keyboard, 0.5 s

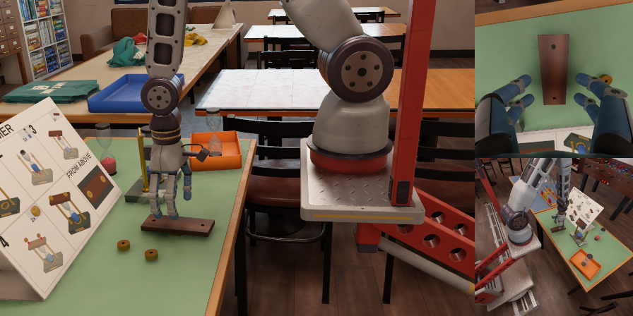R -158 491 912, 0 100 0, -22 0 -98, 69, tips 18 -43 146, 18 42 146, -18 42 146, -18 -43 146. Base. Camera 1337, -1 39 92, 100 3 0

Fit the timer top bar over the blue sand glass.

> d3 f12 s1
